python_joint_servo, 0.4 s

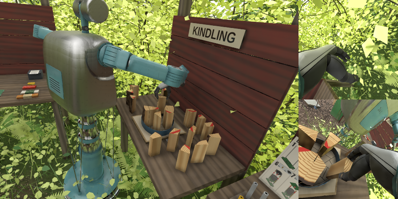R joints 72 62 -80 87 117 -87 -109, 395 -320 982, 5 5 -100, -63 78 1, 49, tips 16 14 124, 21 77 125, 4 78 125. L joints 72 104 -84 126 50 -55 67, 363 500 1034, 0 0 -100, -88 -48 0, 62, tips 15 -8 124, 21 -85 126, 4 -85 126. Torso joints 387. Base. Camera -472 -881 1487, 70 55 -46, 64 -76 8
right.servo_j([1.260, 1.075, -1.396, 1.518, 2.048, -1.526, -1.905])
right.gripper.move(0.049)
right.move_thumb(0.016, 0.014, 0.124)
right.move_index(0.021, 0.077, 0.125)
right.move_middle(0.004, 0.078, 0.125)
left.servo_j([1.251, 1.811, -1.461, 2.192, 0.867, -0.956, 1.174])
left.gripper.move(0.062)
left.move_thumb(0.015, -0.008, 0.124)
left.move_index(0.021, -0.085, 0.126)
left.move_middle(0.004, -0.085, 0.126)
torso.move(0.387)
base.move(0.000, 0.000, 0.000)

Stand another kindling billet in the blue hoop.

right.servo_j([1.240, 1.045, -1.455, 1.467, 2.044, -1.469, -1.961])
right.gripper.move(0.034)
right.move_thumb(0.016, 0.033, 0.121)
right.move_index(0.021, 0.066, 0.123)
right.move_middle(0.004, 0.068, 0.123)
left.servo_j([1.252, 1.812, -1.459, 2.193, 0.870, -0.958, 1.172])
torso.move(0.386)
